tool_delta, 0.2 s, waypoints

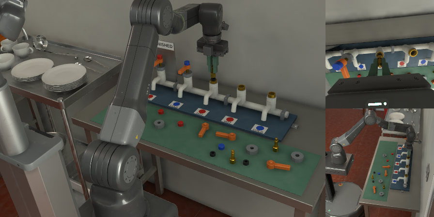R 128 743 1381, 0 100 0, 83 0 -56, 11. Base. Camera 894, -5 55 83, 100 9 0

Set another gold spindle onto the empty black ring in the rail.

R500500509500500500489 B500500500
